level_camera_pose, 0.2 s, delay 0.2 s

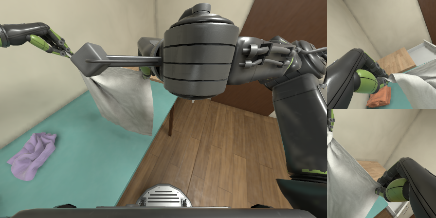R -54 163 283, -28 85 45, -18 -50 84, 0, tips 14 41 125, 21 51 126, 4 52 126, -12 47 121, -28 49 109. L -357 164 426, 32 86 40, -29 49 -82, 0, tips 15 -42 124, 21 -51 126, 4 -49 127, -13 -47 122, -28 -49 109. Base. Head 0 48. Camera 1404, 0 74 67, 100 0 0
R487541321472585545482450584000t500500500i500500500m500500500r500500500l500500500 L411541357532586540471549418000t500500500i500500500m500500500r500500500l500500500 B500500500 E500500

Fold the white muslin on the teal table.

R487547321t503519493i499487495m501494497 L411547356t502482493i499511496m501508496l500499500
